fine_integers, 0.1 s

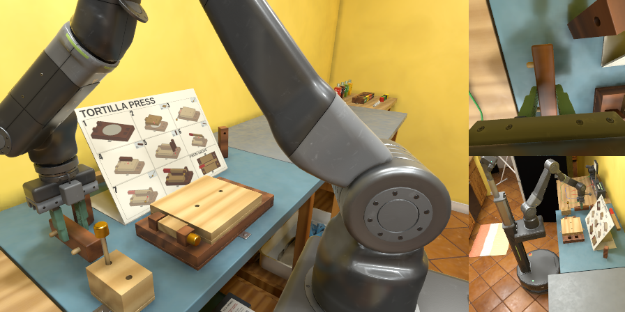R 586 108 67, -2 -2 -100, -15 -99 2, 29. Base. Camera 75 403 429, 43 -83 -37, -88 -47 2
58636,10839,6691,31129,-2279,-221,2920,0,0,0

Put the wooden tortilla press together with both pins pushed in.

56322,7709,10017,29920,-4042,-1286,0,-2,-4,0
